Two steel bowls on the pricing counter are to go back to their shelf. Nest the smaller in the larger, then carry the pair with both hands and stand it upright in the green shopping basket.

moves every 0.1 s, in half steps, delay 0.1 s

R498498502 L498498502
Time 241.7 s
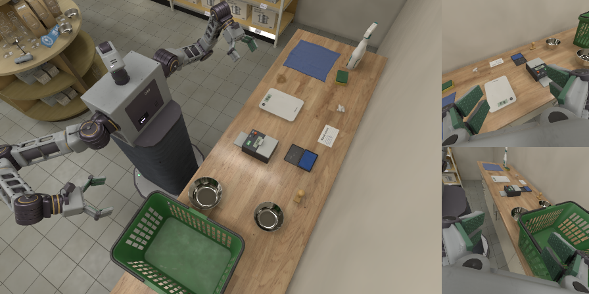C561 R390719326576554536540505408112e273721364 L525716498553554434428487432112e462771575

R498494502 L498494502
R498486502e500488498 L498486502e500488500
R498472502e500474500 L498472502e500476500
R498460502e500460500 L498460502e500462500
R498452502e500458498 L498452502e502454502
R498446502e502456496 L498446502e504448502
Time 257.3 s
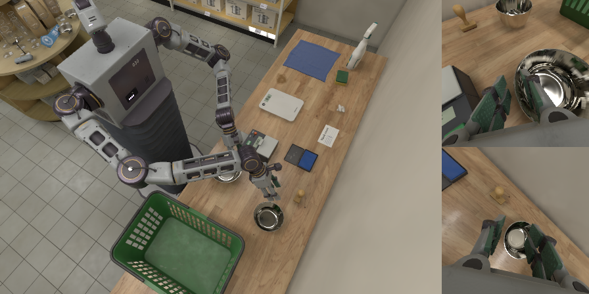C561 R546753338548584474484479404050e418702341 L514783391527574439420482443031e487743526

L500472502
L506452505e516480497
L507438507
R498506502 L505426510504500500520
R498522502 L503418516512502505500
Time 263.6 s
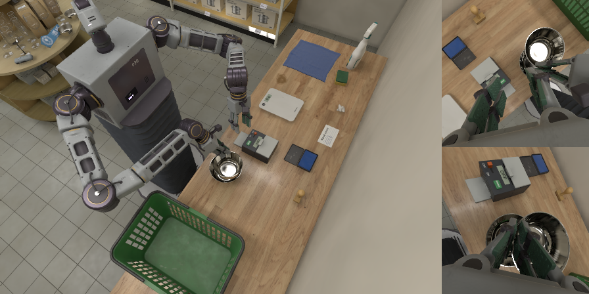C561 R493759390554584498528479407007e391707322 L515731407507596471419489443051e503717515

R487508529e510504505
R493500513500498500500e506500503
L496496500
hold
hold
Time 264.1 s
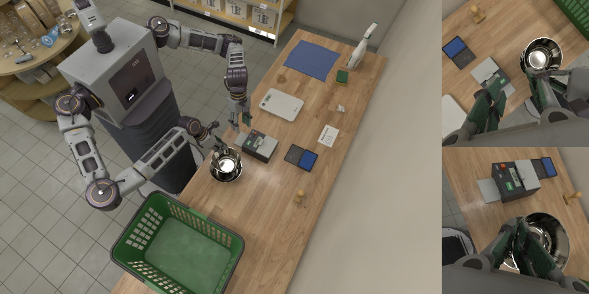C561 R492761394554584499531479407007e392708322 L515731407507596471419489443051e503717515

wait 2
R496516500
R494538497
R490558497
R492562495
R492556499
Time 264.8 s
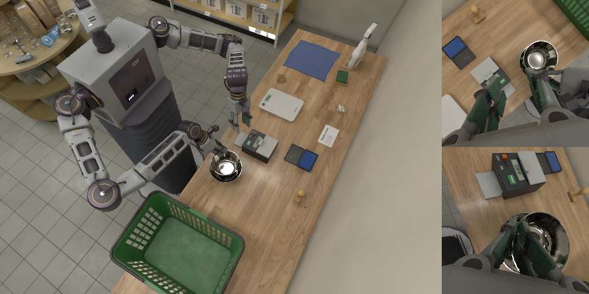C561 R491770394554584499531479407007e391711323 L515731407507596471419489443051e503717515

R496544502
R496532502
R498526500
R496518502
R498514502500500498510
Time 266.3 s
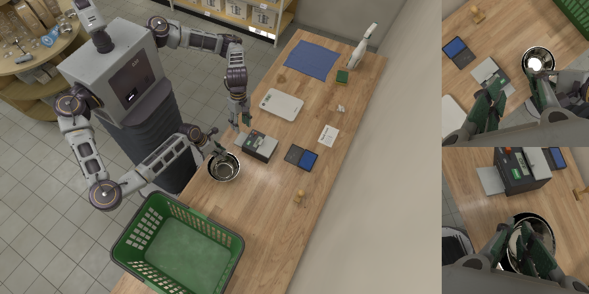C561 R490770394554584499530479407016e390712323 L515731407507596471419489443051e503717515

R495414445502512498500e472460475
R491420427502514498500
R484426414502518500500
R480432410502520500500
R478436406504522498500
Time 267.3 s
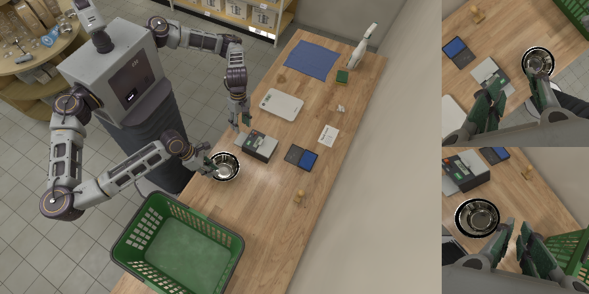C561 R481737353553583485498484401016e366697312 L515731407507596471419489443051e503717515

R466450405504532498540
R462452404504534498540
R458454406504536498531
R456464410504536498500
R459484424504534498500
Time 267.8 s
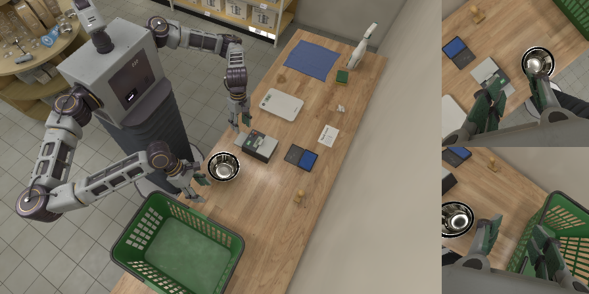C561 R471724326548583473466489407060e349691311 L515731407507596471419489443051e503717515

R463504440504528500500
R477520466502518500500
R489524487500510500500
R496518500
hold
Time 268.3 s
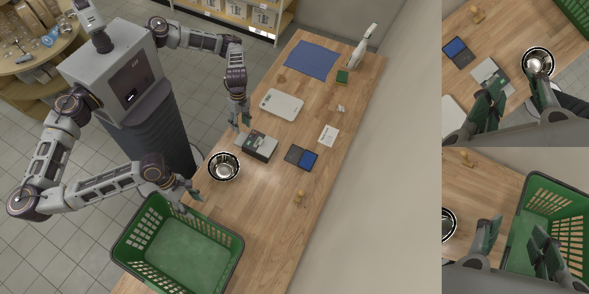C561 R466728317544584468452492413060e344691311 L515731407507596472419489443051e503717515

hold
hold
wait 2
R502496504 L500498504
L501498506
hold
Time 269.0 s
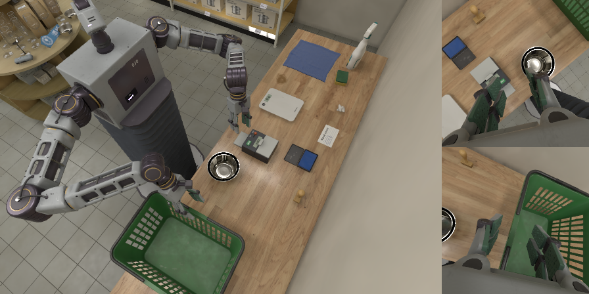C561 R466728317544584467452491413060e344692311 L515731407507596472419489443051e503717515

hold
hold
R498516500
R498538496e500504500
R496558496
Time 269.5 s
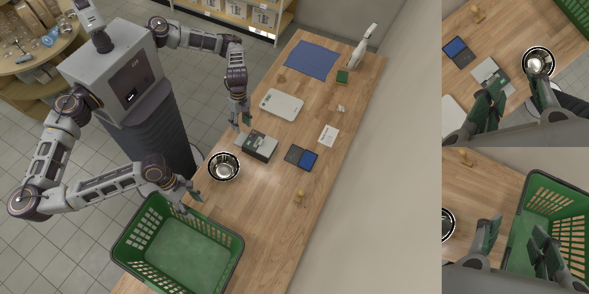C561 R466732316544584467452491413060e344692311 L515731407507596471419489443051e503717515

R496562496
R496554500
R498536502
R498518504
hold
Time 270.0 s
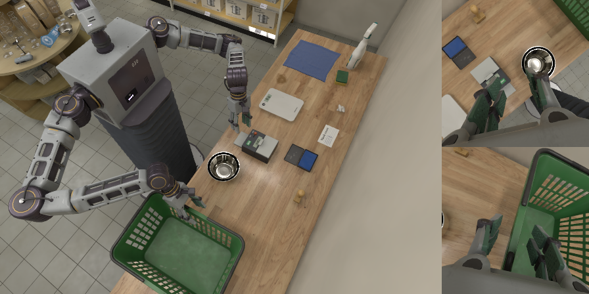C561 R466745315544584467452491413060e343695312 L515731407507596472419489443051e503717515

hold
R500496504500500500460
R500496502500500500460
R500498502500500500460
R500498502500500500460
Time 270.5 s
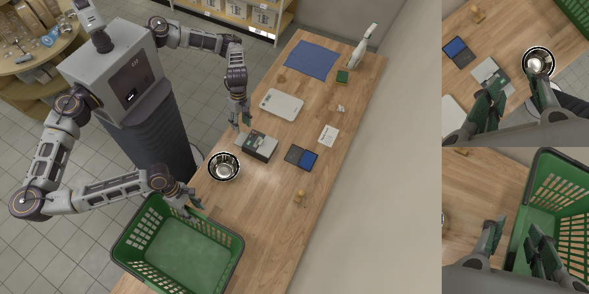C561 R466745315544584468452491413028e343695312 L515731407507596471419489443051e503717515

R498496504500500500472
R498496504
R500496504
R501496512
R502496526
R506496545500496500500
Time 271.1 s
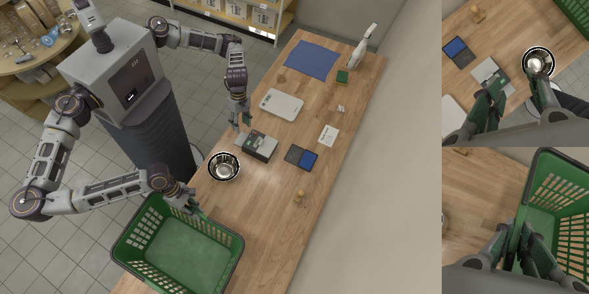C561 R466745316544584467452491413017e343695312 L515731407507596471419489443051e503717515

R509496559500494500500
R513496574500492500500
R515496580500492500500
R519496584502490498500e548504500
R519496580502488498500
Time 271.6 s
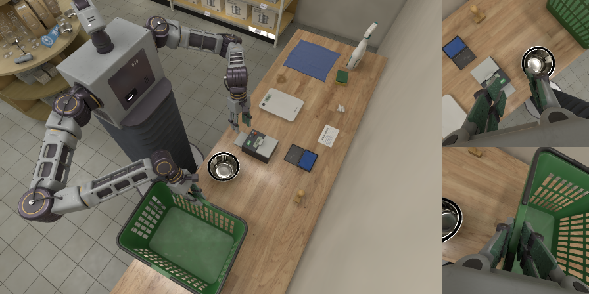C561 R469745333545584469456490411017e352697311 L515731407507596472419489443051e503717515

R520496572502488498500
R519496562502490498500
R514496547502492498500
R509496531502494498540
R503496514502496498540
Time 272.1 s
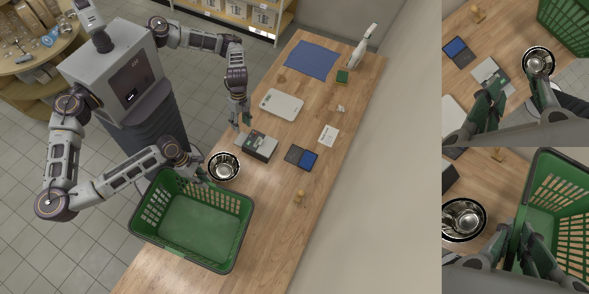C561 R474745347547584472463490408017e361698312 L515731407507596471419489443051e503717515

R499496506502498500539
hold
R498498500500500500500 L498496502
hold
R498494502
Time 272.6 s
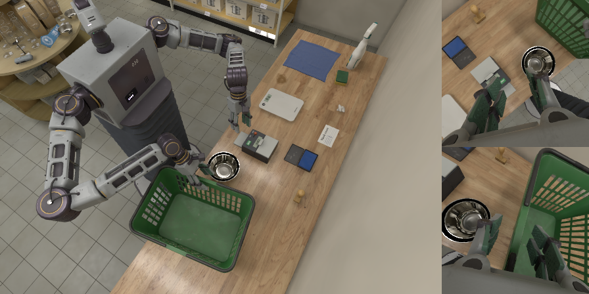C561 R474745349548584474464491407060e361699312 L515731407507596471419489443051e503717516

R498468504
R498440502
R498424502
R500428502
R500454502
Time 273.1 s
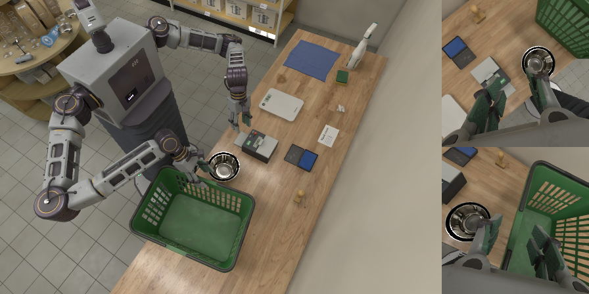C561 R474733349548584474464491407060e362695312 L515731407507596471419489443051e503717515

hold
R498496502
hold
R498496502
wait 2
R498498500
hold
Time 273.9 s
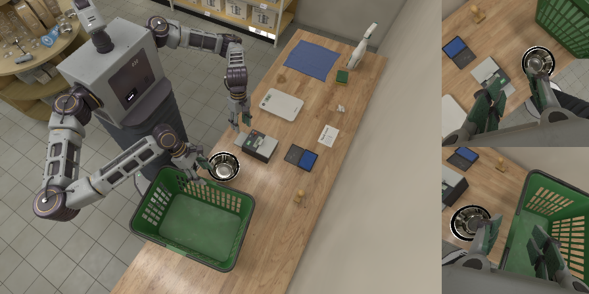C561 R474730349548584474464491407060e362694312 L515731407507596471419489443051e503717515

hold
hold
R503490528502504500490e528492503 L496506500
R507486555506510501500 L494514495
R513486581508516503500 L495526491
R518492594510520503500 L495532490500502500500
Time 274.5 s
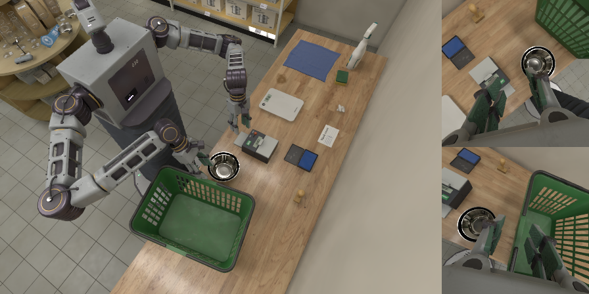C561 R476728358546585474458494409050e371693313 L514734406507596472419489443051e503718515

R517504598514526503500 L491544485
R514522592516530503500 L488552481500502498500
R508546569516532505500 L486558479
R504566543518532504500 L486558477502502498500
R499586514518530504500 L486562477
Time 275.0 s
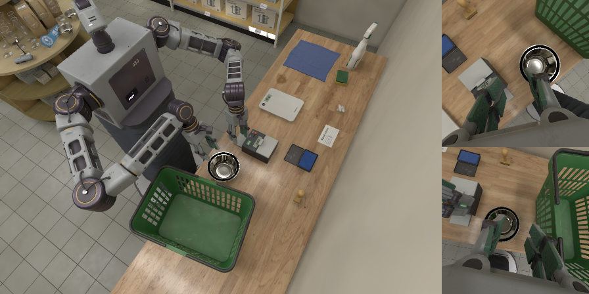C561 R480735377537589474438503421050e389697319 L513747402507596472418490444051e502722513

R494598495516528503500 L484564474
R492602479512524503500e478540498 L484562474
R490600473510518501500 L486560477500502498500
R490590473508514501500 L488556479
R492580479506510501500 L490554481
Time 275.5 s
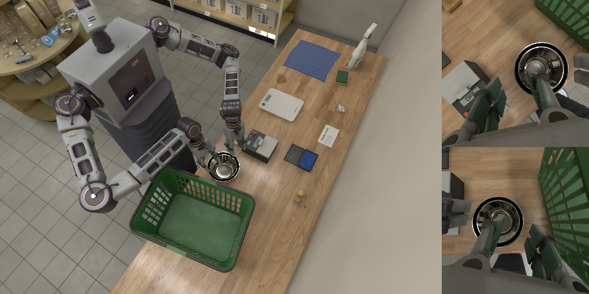C561 R479761373529593478423510437050e387708321 L510764395508596474417491445051e499728509

R493560485 L489544483500502500500
R497538494502502498500 L491532489
R498516498 L494514495
hold
R498496502
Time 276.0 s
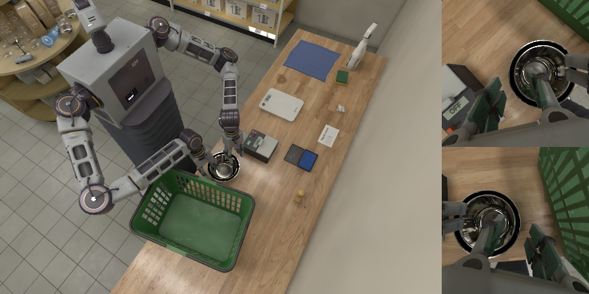C561 R478773370529594480420511441050e383714321 L508773392507596474417492445051e497731506

hold
R498500502 L498502500
R502516504 L496524500
R503534506 L492548497
R503542506 L492552497
R503536506 L494540499
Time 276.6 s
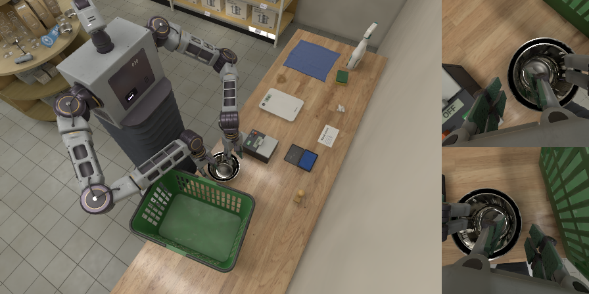C561 R479778371528594479420511441050e384716322 L507780391507596474417492445051e495734506

R502520504 L498520502
hold
hold
hold
R498500502500500500460 L498500502500500500460
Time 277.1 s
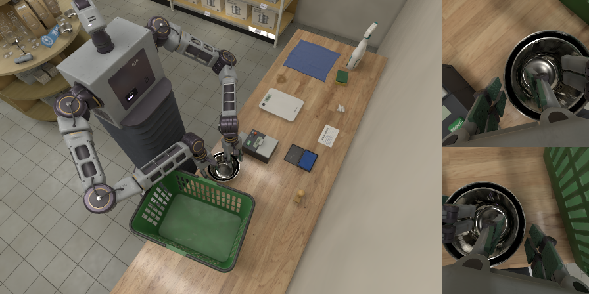C561 R479782371529594479420511440050e384718322 L507784391508596474417492445051e495735506

R498504502500500500460 L498504502500500500460
R498504502500500500460 L498504502500500500460
R498500500500500500466 L498500502500500500460
L492498497500500500472
hold
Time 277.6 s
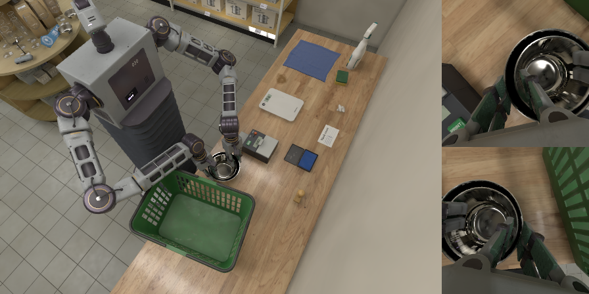C561 R479783371528594479420511441018e384718322 L508785391507596474417491445028e495735507

hold
R501494506 L494496497
R501486506 L494488497
R503474506 L494476497
R503458506 L494460497
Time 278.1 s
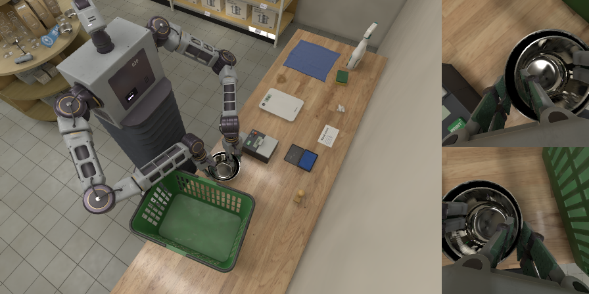C561 R479782371529594480420512441017e383718322 L508784391507596474417491445029e495735507

R501446506e514476497 L492448499
R501428506 L492432497500502498500
R501412506498500502500 L494414495
R502394504 L494398495500504498500
R500386502500502500500 L493388493
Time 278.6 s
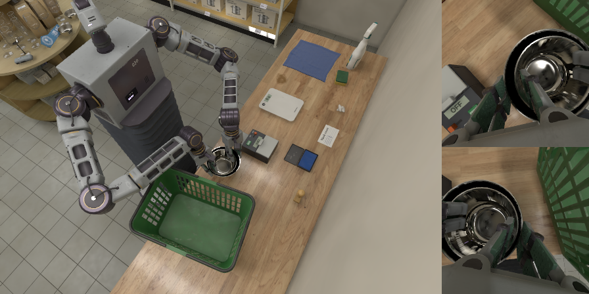C561 R479766371528594479420511442017e384712321 L508768391507596473417491446029e497731506

R498382500 L491384489502504496500
R496382498500502502500 L491384487502504496500
R497378494500504502500e516450495 L489382483500506498500
R493382491e512446495 L488386479500506498500
R489382483498506500500e507448495 L483386470500508498500
